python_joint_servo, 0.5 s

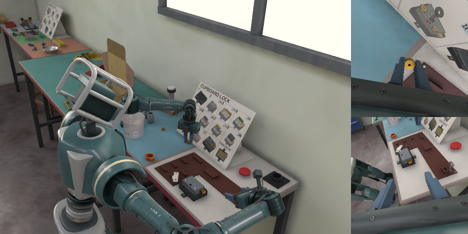R joints 70 82 -62 81 -34 90 -82, 428 -383 196, 9 86 -50, 100 -10 0, 62. L joints 88 25 -89 61 -92 89 66, 594 186 52, 0 0 -100, 51 -86 0, 20. Torso joints 408. Base. Camera -264 -1075 1024, 46 75 -48, 86 -51 2
right.servo_j([1.224, 1.423, -1.088, 1.407, -0.598, 1.576, -1.430])
right.gripper.move(0.062)
left.servo_j([1.530, 0.445, -1.545, 1.064, -1.605, 1.562, 1.157])
left.gripper.move(0.020)
torso.move(0.408)
base.move(0.000, 0.000, 0.000)

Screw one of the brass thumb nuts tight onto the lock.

left.servo_j([1.601, 0.398, -1.506, 1.330, -1.554, 1.656, 1.728])
left.gripper.move(0.017)
